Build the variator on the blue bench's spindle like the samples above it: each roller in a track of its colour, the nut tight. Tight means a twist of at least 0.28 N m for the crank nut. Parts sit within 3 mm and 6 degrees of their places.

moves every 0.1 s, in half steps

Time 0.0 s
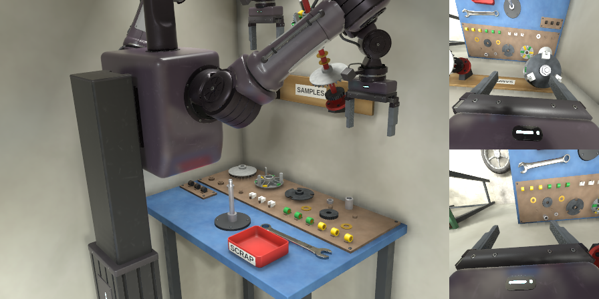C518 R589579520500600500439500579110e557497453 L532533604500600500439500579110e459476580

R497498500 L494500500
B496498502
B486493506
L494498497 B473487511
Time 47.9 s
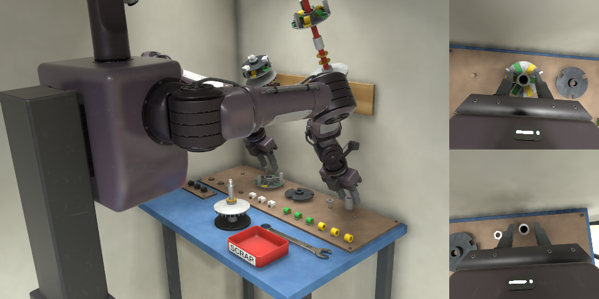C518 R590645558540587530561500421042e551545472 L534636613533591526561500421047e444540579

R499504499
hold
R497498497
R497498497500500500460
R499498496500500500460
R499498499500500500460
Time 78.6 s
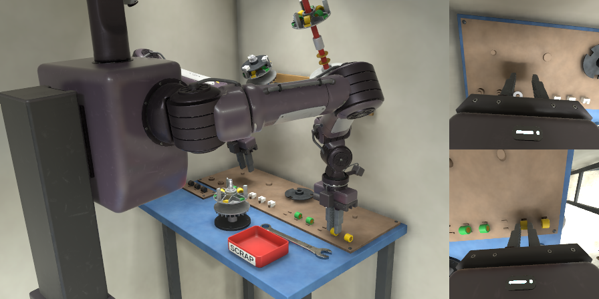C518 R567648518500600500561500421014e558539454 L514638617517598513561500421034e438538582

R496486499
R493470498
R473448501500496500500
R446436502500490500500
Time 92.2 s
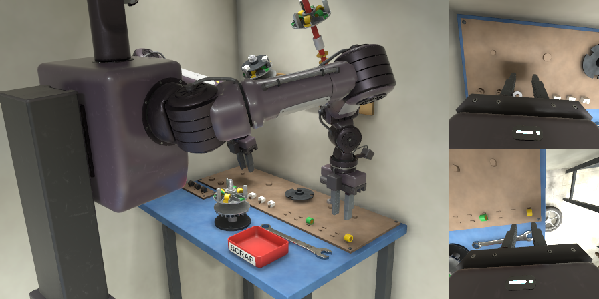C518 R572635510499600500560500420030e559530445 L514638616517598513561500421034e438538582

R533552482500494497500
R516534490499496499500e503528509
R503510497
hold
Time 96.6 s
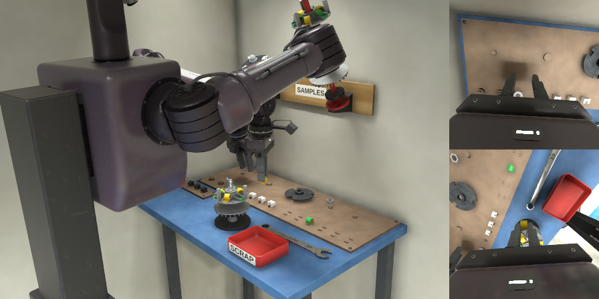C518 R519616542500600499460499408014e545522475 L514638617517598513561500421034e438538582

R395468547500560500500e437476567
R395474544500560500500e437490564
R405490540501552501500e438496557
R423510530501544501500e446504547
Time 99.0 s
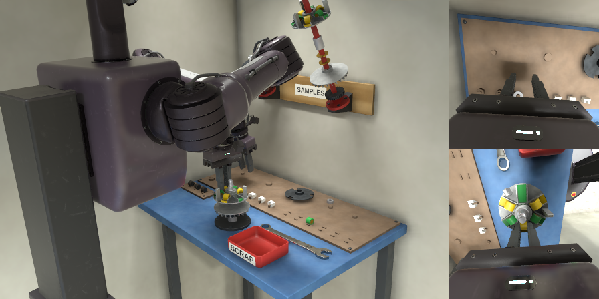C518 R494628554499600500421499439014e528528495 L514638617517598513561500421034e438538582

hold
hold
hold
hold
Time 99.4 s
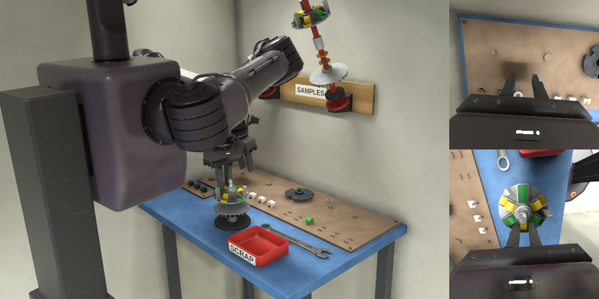C518 R494628554499600500421499439018e528528495 L514638617517598513561500421034e438538582

R499498496
R499488496
R500474494
R503444494501494499500
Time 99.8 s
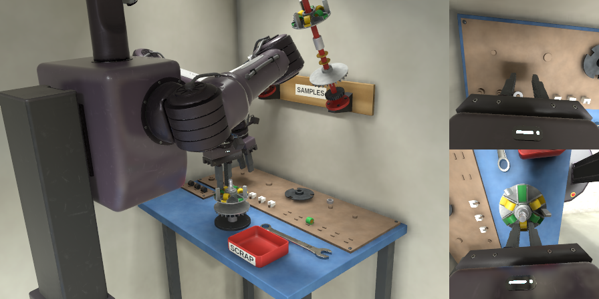C518 R494626554500600499421499439018e528527494 L514638617517598513561500421034e438538582

R510424493501482499512
R530438488500452500500
R550468482499422501500
R567494477500408500500
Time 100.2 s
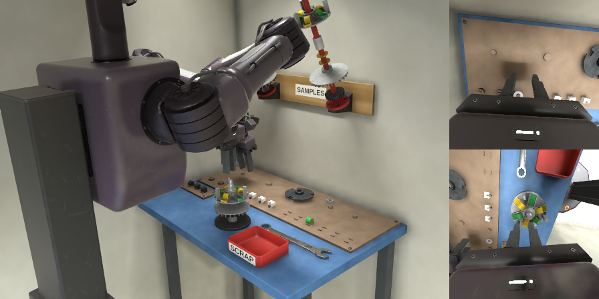C518 R500614552500600500447500415019e531517489 L514638617517598513561500421034e438538582

R577510473500408500500
R589522469500416500500
R598532466500426500500e526492469
R601538466500438500500
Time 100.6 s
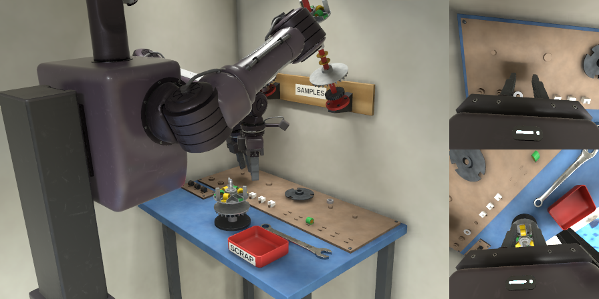C518 R519619546500600499507499400030e537514481 L514638617517598513561500421034e438538582

R599542467500448500500e537526472
R599546467500454500500e547548468
R598546466501456499500e546554467
R587542469501462499500e537554472
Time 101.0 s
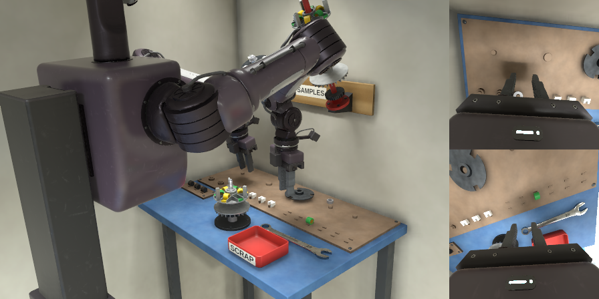C518 R541628539500600500543500410030e546521473 L514638617517598513561500421034e438538582

R570540474500468500500e529556481
R551548481500476500500e517556495
R536552488501482499500
R517534492
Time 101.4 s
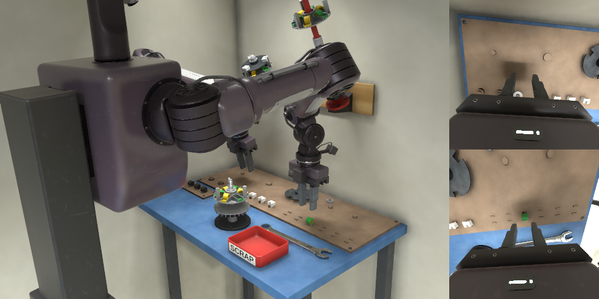C518 R553639535499600500559500420030e551532470 L514638617517598513561500421034e438538582

hold
hold
hold
R499498499
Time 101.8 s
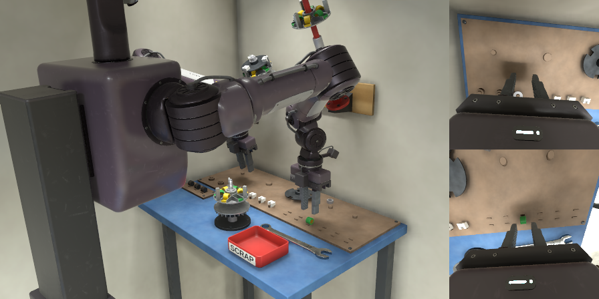C518 R554641535500600500560500420030e551532470 L514638617517598513561500421034e438538582

hold
R499506499
R499520499e498528510
R499528499e500538508
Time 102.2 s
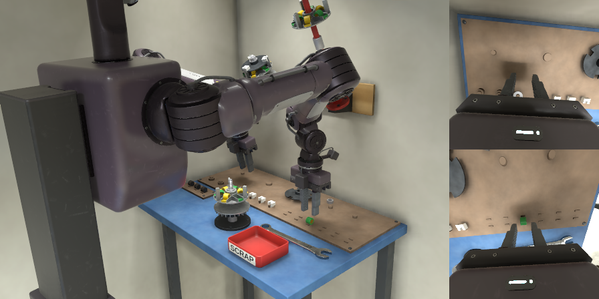C518 R554643535500600500560500420030e551534470 L514638617517598513561500421034e438538582

R499526499e498530510
R499520499e496520510
R499514499
R499508496
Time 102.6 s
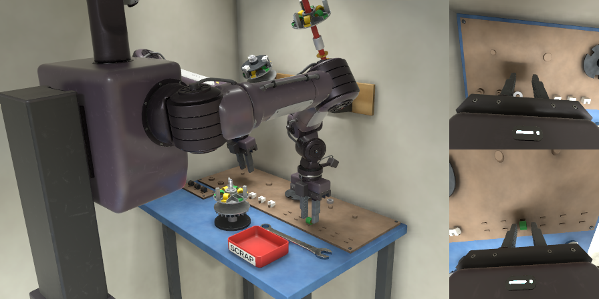C518 R554648535500600500560500420030e551539471 L514638617516598513561500421034e438538582

L499494499500500500500
hold
R499498499500500500470
R499500499
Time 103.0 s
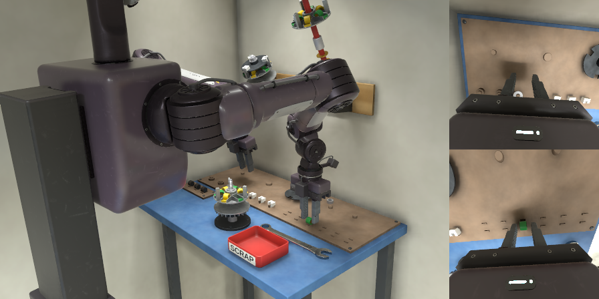C518 R554648535500600500560500420030e551539471 L514638617516598513561500421034e438538582

hold
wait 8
R497498497
hold
hold
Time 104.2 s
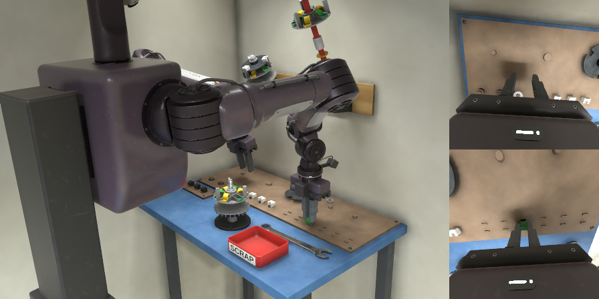C518 R554648535500600500560500420014e551539471 L514638617516598513561500421034e438538582

R499486499
R496470499500496500500
R479440501500474500500
R456420501500446500500
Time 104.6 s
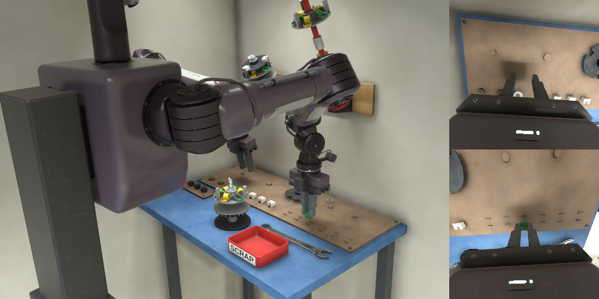C518 R552642536500600500567500425014e551534470 L514638617516598513561500421034e438538582

R436422503500422500500
R425436506500408500500 L497498497
R421442507500400500500
R418444507500398500500e466442525
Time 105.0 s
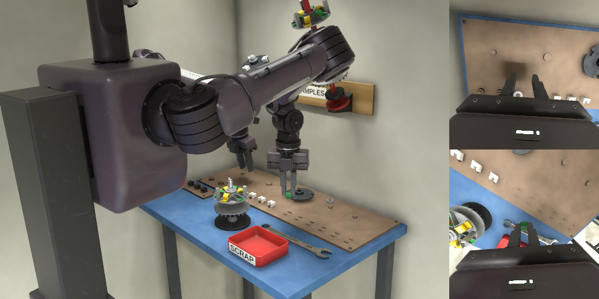C518 R537626537500600500598500483014e547521471 L514638617516598513561500421034e438538582

R414444506499398501500
R407448507500404500500
R397460509500422500500
R394476509500446500500
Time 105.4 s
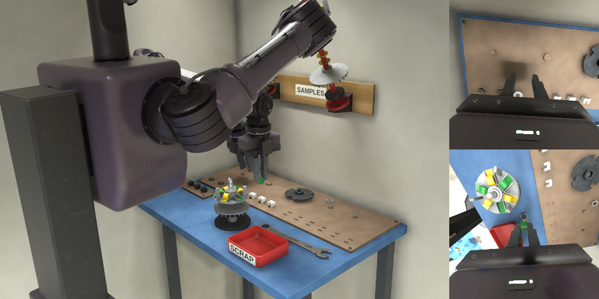C518 R517616539500600500586500550014e539510476 L514638617516598513561500421034e438538582

R412506507500472500500
R441532505500490500500
R470538501
R493530498
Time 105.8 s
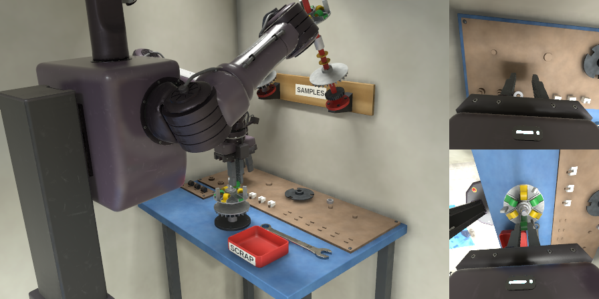C518 R503620541501600500579500562014e533512484 L514638617516598513561500421034e438538582

R504522499
R504520499
R503520500
R501520499
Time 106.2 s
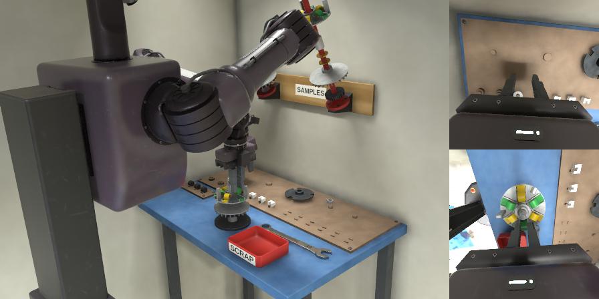C518 R503625541501600500579500561014e533515485 L514638617516598513561500421034e438538582

R500518497
R500514497
hold
hold
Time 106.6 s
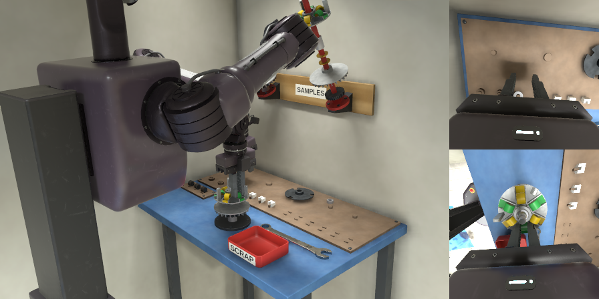C518 R503629542501600500579500561014e533517486 L514638617516598513561500421034e438538582

hold
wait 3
R501498496
hold
hold
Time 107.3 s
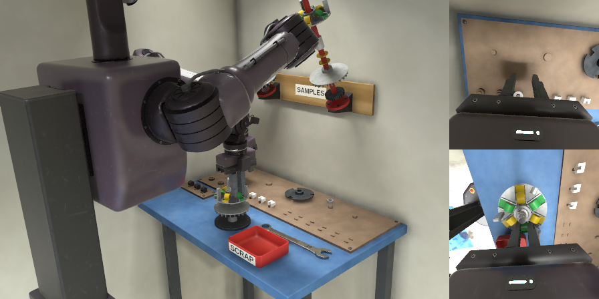C518 R504628541501600500579500561014e534517486 L514638617516598513561500421034e438538582

hold
R500500497500500500510
R500500497500500500504
hold
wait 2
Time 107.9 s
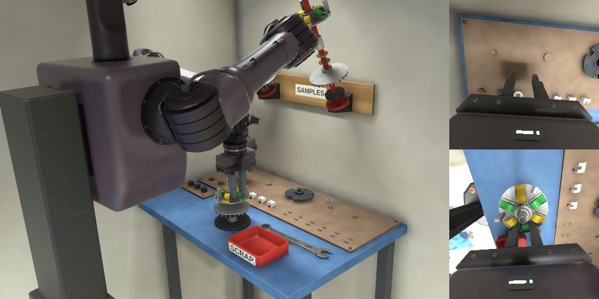C518 R503628541501600500579500561018e534517486 L514638617516598513561500421034e438538582

hold
R500492497
R500482497
R501458499503502500500
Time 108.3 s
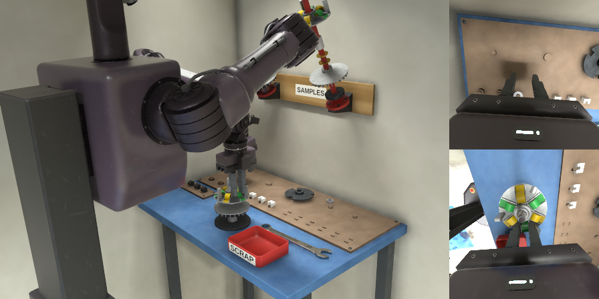C518 R504627541501600500579500561018e534516486 L514638617516598513561500421034e438538582

R503426500503506500500e496454476
R522428517509524497523e503464475
R556468546521552496500e519502482
R583508568527564496500
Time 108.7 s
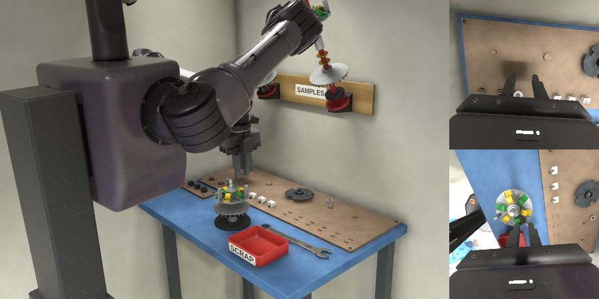C518 R509615547503600508590494544018e536511480 L513637617517598513561500421034e438538582

R592528575525558497500
R594536576523550500500
R594538573523546503500
R592538572523544503500
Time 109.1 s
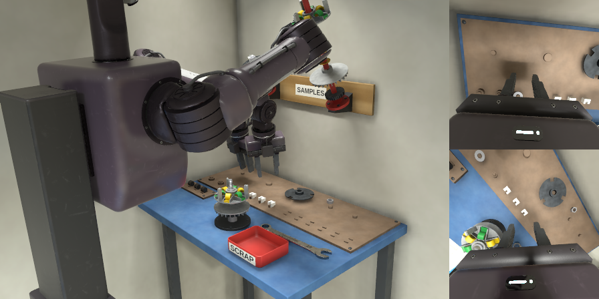C518 R530622564509597523599490503041e540521482 L514638617516598513561500421034e438538582

R592538572523542503500
R587536569524538505500
R576536560521534505500
R559542549518528504500
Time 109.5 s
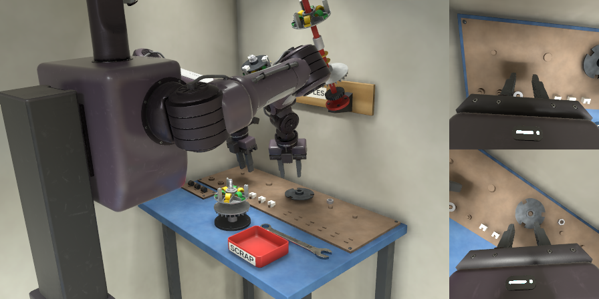C518 R549631579514593534596496473041e540534486 L514638617516598513561500421034e438538582

R543552536514520503500
R525544520508512503500
R508522506
hold
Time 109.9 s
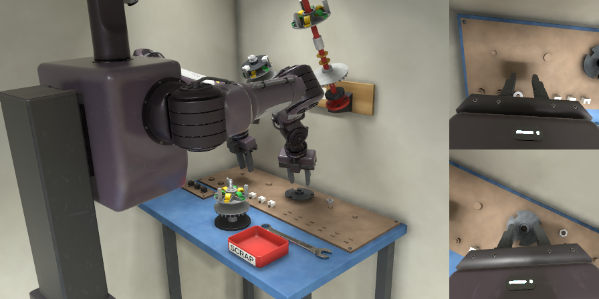C518 R556639585515591539593500462041e537544489 L514638617516598513561500421034e438538582

hold
hold
R500498497
R500500497
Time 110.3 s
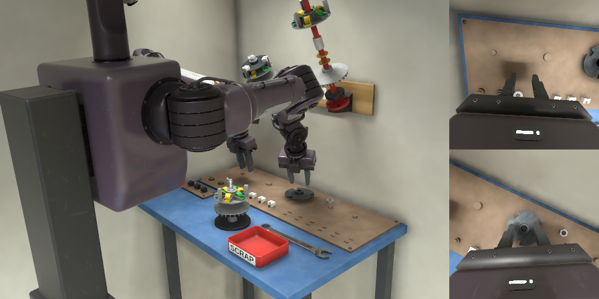C518 R556639585515591539593500463041e537544489 L514638617516598513561500421034e438538582

R497512497
R497524497
R497526497
R499524496
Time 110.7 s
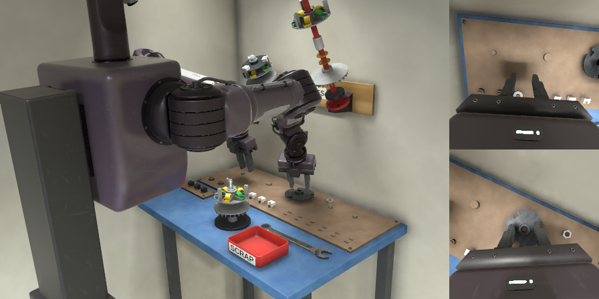C518 R555644585515591539593500463041e536547490 L514638617516598513561500421034e438538582

R499518496
R499510496
hold
hold
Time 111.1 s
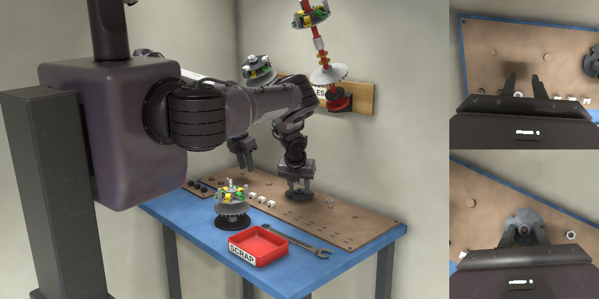C518 R555647585515591539593500463041e536549490 L514638617516598513561500421034e438538582

R499498496501500499460
hold
R501498496500500500500
R501498496
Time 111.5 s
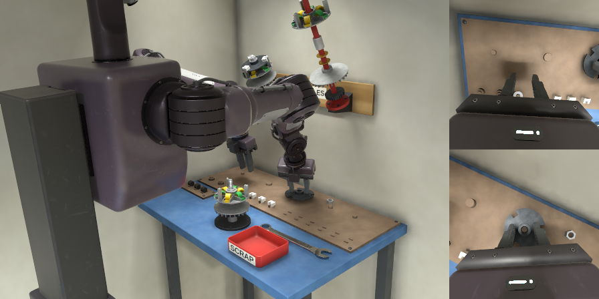C518 R555647585516591539593500463033e536549490 L514638617516598513561500421034e438538582

hold
hold
hold
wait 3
R496498493
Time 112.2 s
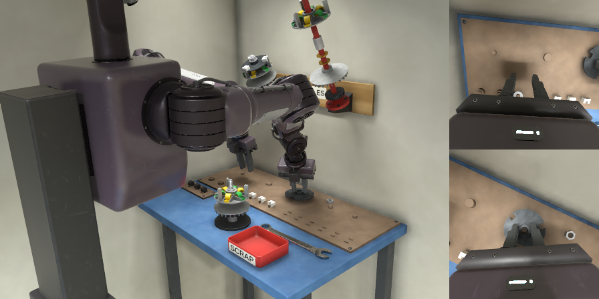C518 R555647585516591539593500463025e536549490 L514638617516598513561500421034e438538582

hold
hold
hold
R496486493
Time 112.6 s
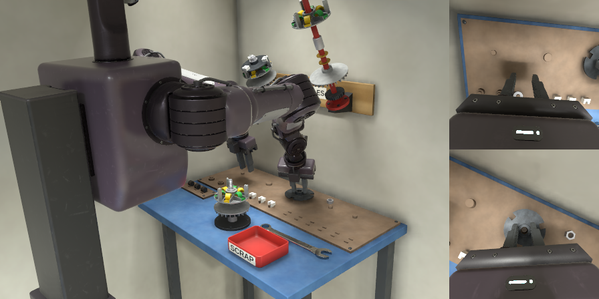C518 R555647585516591539593500463025e536548490 L514638617516598513561500421034e438538582

R494470491
R482442481500502500500e511458492 Le511504494
R466422471500504500500
R445424461500504500500
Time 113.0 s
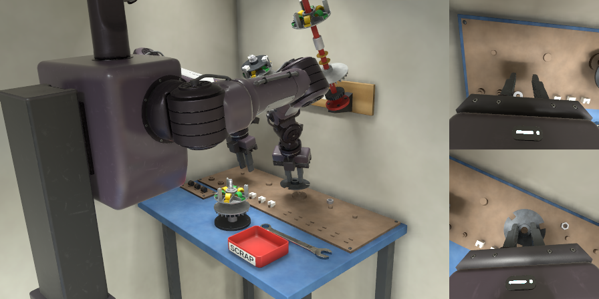C518 R550634581517591539592500461025e540539486 L514638617517598513561500421034e438537582

R428438452500504500500
R421442448500506500500
R417442447499506501500e506458480
R414442444499506501500e500460486
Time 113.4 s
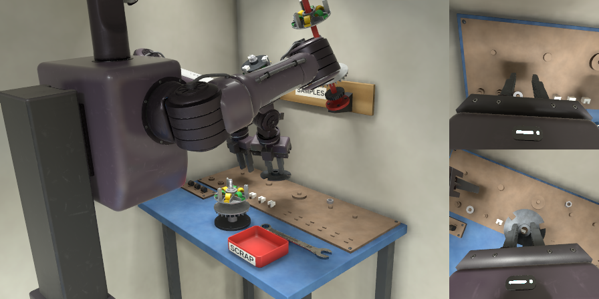C518 R532622570518591538591500458025e544529480 L514638617516598513561500421034e438538582

R413444442500506500500e497462489
R413450442500506500500e493468496
R410460439500508500500e487476504
R409474441500508500500e483482514
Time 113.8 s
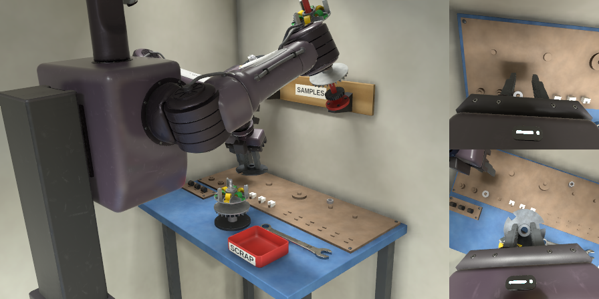C518 R513612557520591537588500453025e542521478 L514638617516598513561500421034e438538582

R412490444500506500500e479488521
R428506452499506501500
R448518464
R472514480
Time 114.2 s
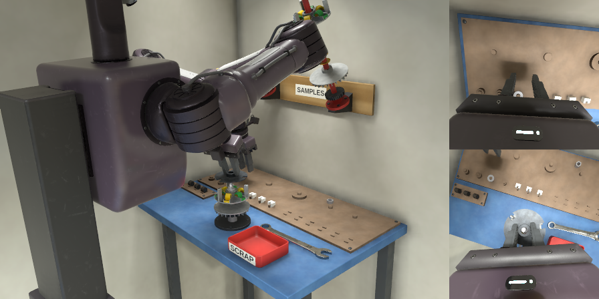C518 R499614549521591536587500450025e538520483 L514638617516598513561500421034e438538582

hold
hold
hold
hold
hold
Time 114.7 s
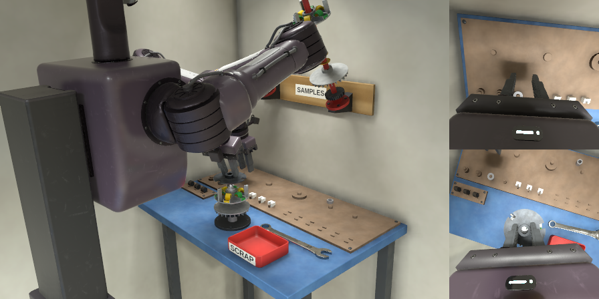C518 R499614548521591536587500450025e538520483 L514638617516598513561500421034e438538582

R499498499
hold
hold
R500498497
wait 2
R499500499
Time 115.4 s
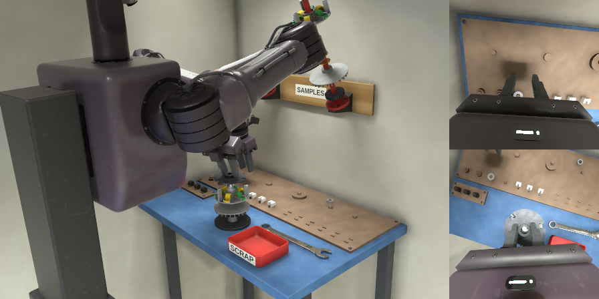C518 R499615549521591536587500450025e538520484 L514638617516598513561500421034e438538582

R500502500
R501508499
R500516497
R500522497
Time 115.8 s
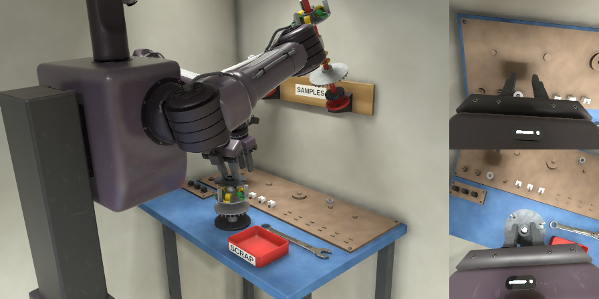C518 R499618549521591536587500450025e538522484 L514638617516598513561500421034e438538582

R500524497
R500520497
R499516496
R499510496
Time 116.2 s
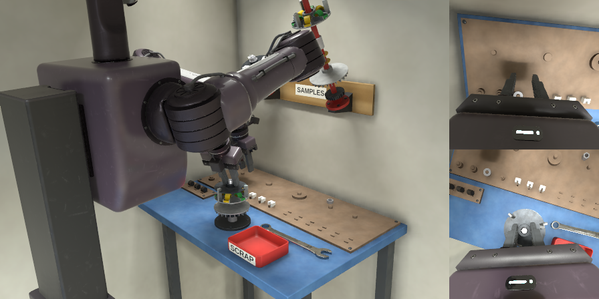C518 R499622549521591536587500450025e537525486 L514638617516598513561500421034e438538582

R499506496
R499504496
hold
R499500496500498500500
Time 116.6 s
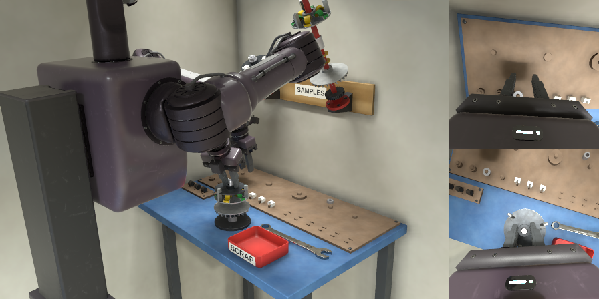C518 R499623549521591536587500450025e537525486 L514638617516598513561500421034e438538582

hold
R499500496500500500500
hold
R500498497
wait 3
R500498497500500500511
hold
hold
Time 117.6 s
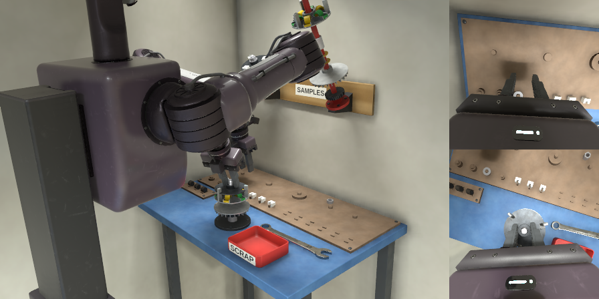C518 R499623549521591536587500451025e538525486 L514638617516598513561500421034e438538582

hold
hold
hold
hold
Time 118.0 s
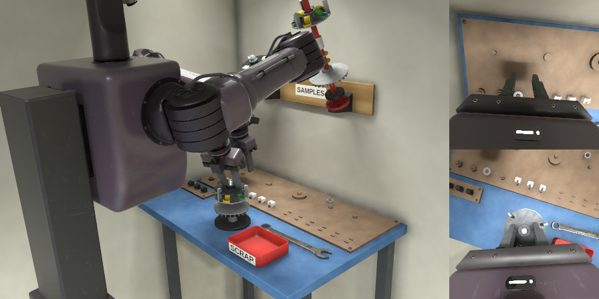C518 R499623549521591536587500451036e538525486 L514638617516598513561500421034e438538582

R499490496
R500480497
R511456497499498501500
R527434496496494504497 L500498494500498500500
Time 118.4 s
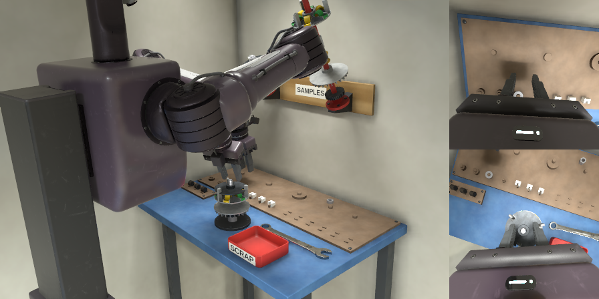C518 R501616549520591536588500452036e538523484 L514638617516598513561500421034e438538582

R560460489493488504500 L502502470496488501500
R592506483490484504500 L505506436491476506500
R611534479490484504500 L513510404487470510500
R612542477491484503500e542518437 L520508383486472511500
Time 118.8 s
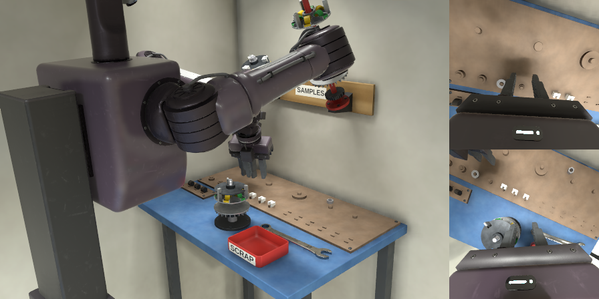C518 R521618546513594531592500462033e549522470 L516640602510599508575498433034e441539580

R609544474491484503500 L526498380489492514500
R605542476493484501500 L528486389491516514500
R599540476494484503500 L528496406493530510500
R591538479494486503500 L524514427494532508500
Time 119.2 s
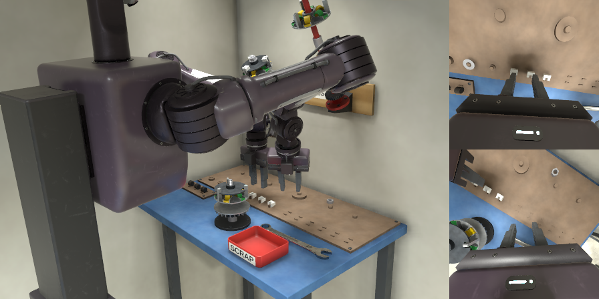C518 R544627541507596527596500473033e555527458 L522639579501600501566500425034e451540574

R575542485496488501500 L513518459497522506500
R558546488497490500500
R533532493
R509510497
